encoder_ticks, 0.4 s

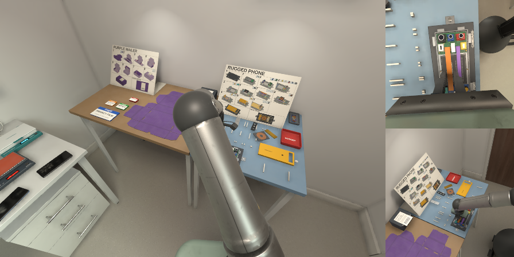R joints -39 47 -40 97 24 51 101, 565 61 38, -6 -18 -98, -94 33 0, 18. Torso joints 527. Base. Camera 14 156 691, 71 5 -70, 7 -100 0
1607,2586,1592,3149,2317,2632,3196,18,527,0,0,2048

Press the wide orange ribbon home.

1703,2521,1663,3214,2403,2563,3074,6,527,0,0,2048
